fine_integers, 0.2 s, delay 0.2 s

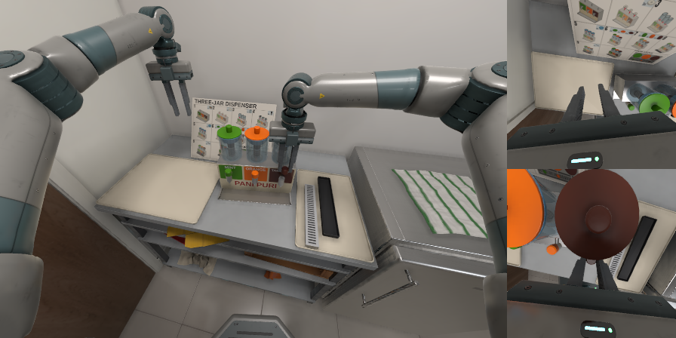R 589 -92 182, 0 0 -100, -6 -100 0, 25. L 759 298 305, 0 0 -100, 11 -99 0, 34. Base. Head 2 42. Camera 141 5 582, 74 3 -67, 4 -100 0
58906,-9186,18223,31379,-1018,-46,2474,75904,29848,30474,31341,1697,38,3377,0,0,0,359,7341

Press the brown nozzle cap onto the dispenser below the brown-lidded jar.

58880,-8458,18166,31440,-987,-26,0,75868,29772,30520,31354,1697,45,3377,4,8,1,356,7341
